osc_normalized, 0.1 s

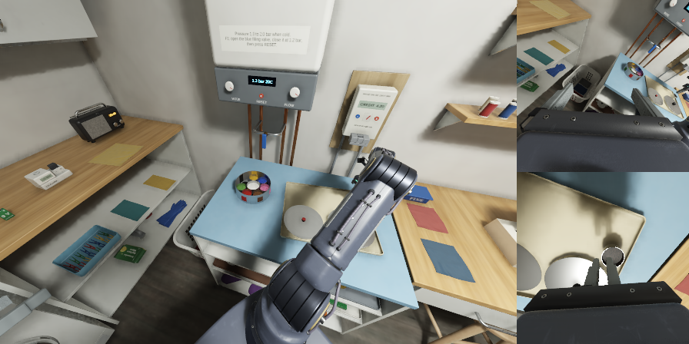R 124 -767 867, 0 1 -100, -50 -87 -1, 12. L 395 230 1088, 58 -70 -41, -61 -71 35, 110. Base. Head -41 41. Camera 34 -57 1487, 56 -49 -66, -66 -75 0

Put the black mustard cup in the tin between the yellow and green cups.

[-0.026, -0.020, -0.021, 0.000, 0.000, 0.000, 0.78, 0.000, 0.000, 0.000, 0.000, 0.000, 0.000, -1.00, 0.000, 0.000, 0.000, 0.000, 0.000]
